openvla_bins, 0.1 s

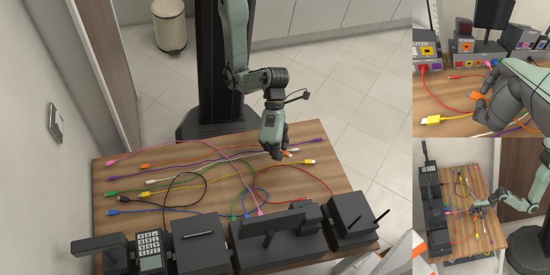R 263 56 1190, 35 70 62, -47 70 -53, 4, tips 22 40 129, 24 71 131, 8 54 76, -13 52 67. Base. Camera 1108, -2 -55 -84

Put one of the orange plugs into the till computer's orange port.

124 136 124 128 136 141 0 128 128 128 128 128 128 128 128 128 128 128 128 128 128 128
